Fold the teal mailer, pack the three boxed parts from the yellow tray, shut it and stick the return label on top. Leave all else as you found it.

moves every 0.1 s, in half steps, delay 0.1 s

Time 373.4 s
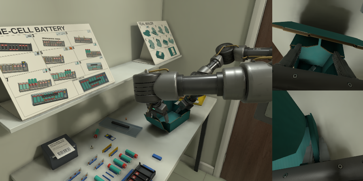C524 R576653502465585538572499570009e638555507 L543642462532590529430502571076e515560384

R496512513516500501500
R496524513517500502500
R496536507513500504500
R497540506509500505500
R498544509510500507500
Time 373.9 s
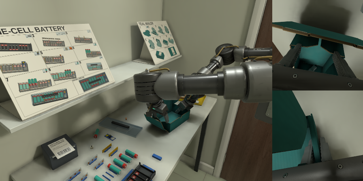C524 R576654503465583543571494570014e637556505 L543642462532590529430502571077e515560385

R496542510
hold
hold
hold
hold
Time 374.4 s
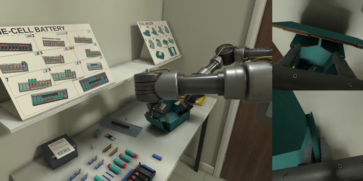C524 R576655503466585542571494570014e637557505 L543642462532590528430502571077e515560385

R495516512506502511500
R495496512502502510493
R492490512502502513500 L502540491493502499500
R491492510503500511500 L504540490491502498500
R493506505510498501500 L505540488
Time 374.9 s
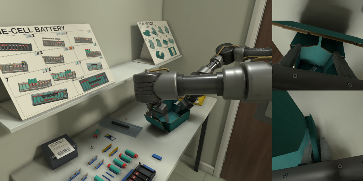C524 R575653503463584540572498570010e638556507 L543642462533590528430503572077e515560385

R498516509519500488504
R498526509521502489500e461514457
R497536506517502496500e473526465
R496544504511502502500e489538479
R497550506510502504497e498550485
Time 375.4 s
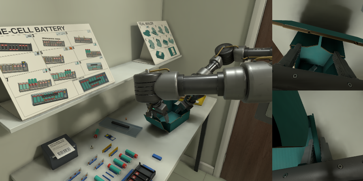C524 R575653503466582546570490570014e635556503 L543642462533590528430503572077e515560385

R497550506
R495548506
R496546507
hold
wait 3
R495538509509502508503
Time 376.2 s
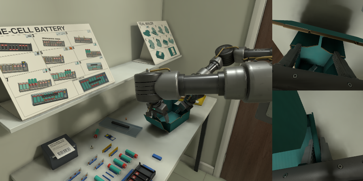C524 R576654503467583545570490570013e635558503 L543642462533590528430503572077e515560385

R493528510505502507500
R492518512505502507500
R494510513506502505500
R491508513
R491508513507500504500
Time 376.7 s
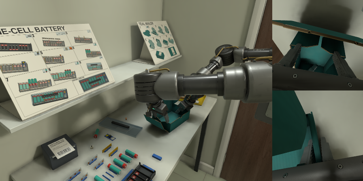C524 R576654503467584543571492570017e636557504 L543642462533590528431503572077e515560385

R492510512
hold
hold
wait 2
R495506506500500503497 L504540493492500500500
R496500502499500504500 L503540494495500503500
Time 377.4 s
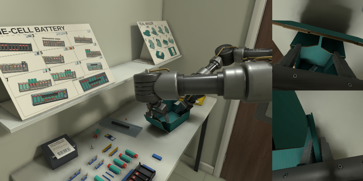C524 R576654503467583544571492570017e636557504 L543642462533590528430503572077e515560385

R497500500 L501540496497500506500
L500540497499500507500
R497502503 L500540497
hold
hold
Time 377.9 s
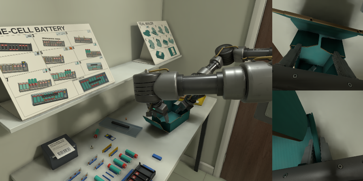C524 R576653503465583544571493570014e637557505 L543642462531590529430501571076e515560384

hold
R496504504 L500540497499502504500
R495506506
R493508507
hold
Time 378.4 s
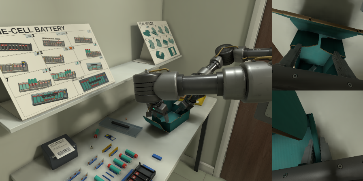C524 R576653503465583544571493570014e637557505 L543642462532590529430501572076e515560384

hold
R495514506
R495522506
R495530506503500503500
R493538507504500504500
R495542509507502504500 L500540497
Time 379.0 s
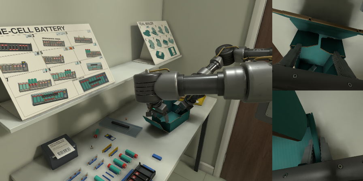C524 R575654503464583543571494570014e637557505 L543642462531590529430501572076e515560385

R493546510
R493544510507500507500
hold
R492542512
hold
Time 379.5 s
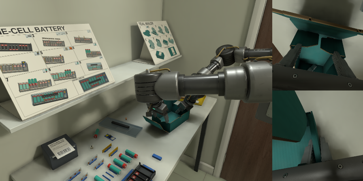C524 R575654503465584542571494570014e637558505 L543642462531590529430501572076e515560385

R492540512
hold
R495542512516500506500 L499540499
R498542511519500503500
hold
hold
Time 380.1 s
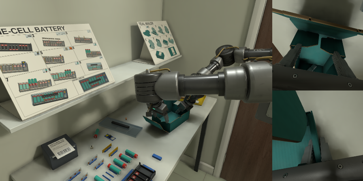C524 R576655503467584543571492570014e636558504 L543642462531590529430501572076e515560385

R495540509513500509493 L496532496
R493538507509500514493 L489490488497506506500
R490536505502502518493 L485444478501514511474
R492534506502500518494 L476426484503536527500e488428495
R493532507505500515495 L471440487501556544500e498422520
